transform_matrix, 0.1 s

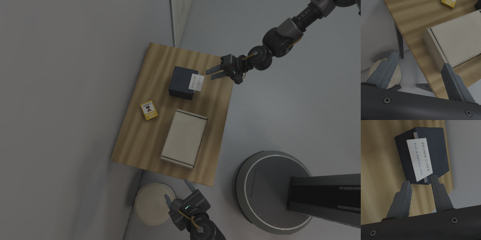R 629 -335 110, 77 20 -61, 61 2 79, 32. L 636 158 196, 53 -41 -75, -61 -79 0, 70. Base. Camera 615 133 953, 10 -27 -96, -96 -27 -2
right matrix: -0.166 0.614 0.772 0.629 0.981 0.019 0.195 -0.335 0.105 0.789 -0.605 0.110; gripper: 0.032
left matrix: 0.593 -0.610 0.526 0.636 -0.454 -0.793 -0.406 0.158 0.665 0.002 -0.747 0.196; gripper: 0.070
base: 0.000 0.000 0.000

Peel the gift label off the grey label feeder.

right matrix: -0.165 0.614 0.772 0.633 0.981 0.018 0.195 -0.333 0.106 0.789 -0.605 0.107
left matrix: 0.593 -0.610 0.526 0.636 -0.455 -0.793 -0.406 0.158 0.664 0.002 -0.747 0.196
